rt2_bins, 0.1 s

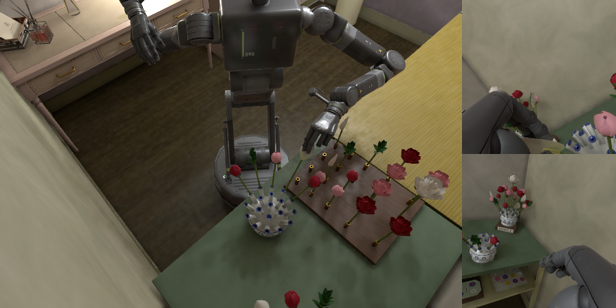R 94 -376 419, 26 44 -86, 96 -10 25, 96, tips 15 -12 123, 21 106 124, 4 106 125, -13 107 122, -28 104 102. L 465 116 269, 50 -41 -76, -59 48 -65, 4, tips 15 -33 124, 24 -52 126, 6 -54 126, -10 -42 58, -22 -41 52. Base. Camera 1012 -153 1092, -55 1 -83, 7 100 -3

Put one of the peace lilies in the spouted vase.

0 128 128 128 128 128 128 0 128 128 128 128 128 128 128 128 128 128 128 128 128 128 128 128 127 126 128 128 128 255 128 128 128 128 128 128 128 128 128 128 128 128 128 128 128 128 128 128
